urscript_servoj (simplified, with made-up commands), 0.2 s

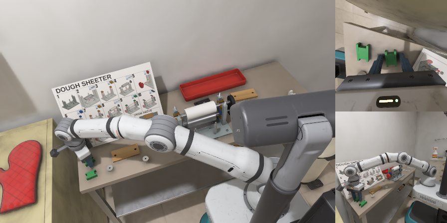R joints -60 60 45 0 75 -52, 430 630 776, 0 0 -100, 93 37 0, 44. Torso joints 319. Base. Camera -227 367 1697, 65 -11 -75, -28 -95 -10
servoj([-1.0400, 1.0431, 0.7876, -0.0014, 1.3141, -0.9067])
rq_move(153)
set_torso([0.319])
set_base([0.000, 0.000, 0.0000])

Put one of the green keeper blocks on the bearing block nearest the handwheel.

rq_move(241)
